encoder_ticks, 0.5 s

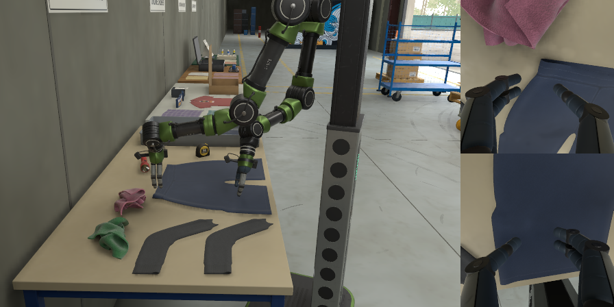R joints -68 3 79 20 -51 126, 251 199 887, 20 -4 -98, 32 -94 10, 52, tips 0 -35 145, 12 34 146, -12 34 146. L joints 20 17 63 45 -81 86, 558 301 909, 1 -8 -100, 39 -92 7, 51, tips 0 35 145, 12 -34 146, -12 -34 146. Torso joints 832. Base. Camera -242 1648 1556, 33 -89 -32, -94 -35 2
1277,2081,2943,2277,1464,3484,52,0,-35,145,12,34,146,-12,34,146,2273,2239,2766,2558,1125,3029,51,0,35,145,12,-34,146,-12,-34,146,832,0,0,2048

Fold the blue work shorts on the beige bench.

1169,2121,2865,2322,1489,3596,52,0,-35,145,12,34,146,-12,34,146,2227,2275,2658,2570,1190,2973,52,0,35,145,12,-34,147,-12,-34,147,832,0,0,2048
